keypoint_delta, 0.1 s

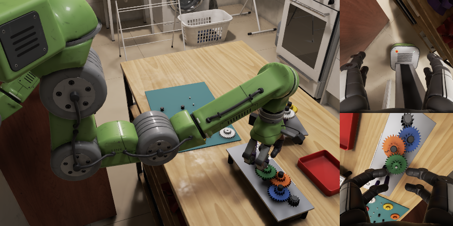R 230 644 621, 0 100 0, -66 0 -75, 34, tips 18 -25 130, 18 25 131, -18 25 131, -18 -25 131. L -365 656 902, 0 100 0, 90 0 -44, 126, tips 18 74 147, 18 -74 147, -18 -74 147, -18 74 147. Base. Camera 762, -2 61 79, 100 4 0

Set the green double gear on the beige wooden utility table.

R500502500504501503496501498t500501500i500500500m500500500r500500500 L500500500500500500500500500 B500500500
